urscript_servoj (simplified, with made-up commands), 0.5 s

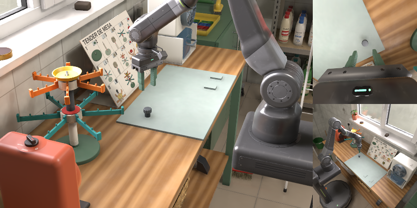R joints 1 39 91 0 50 -155, 535 -74 143, 0 0 -100, 44 90 0, 46. Torso joints 537. Base. Camera 2 1255 859, 31 -82 -49, -94 -35 1
servoj([0.0197, 0.6728, 1.5864, 0.0045, 0.8812, -2.7089])
rq_move(147)
set_torso([0.537])
set_base([0.000, 0.000, 0.0000])

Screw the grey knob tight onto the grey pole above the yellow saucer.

servoj([0.0195, 0.8071, 1.6217, 0.0034, 0.7079, -2.7064])
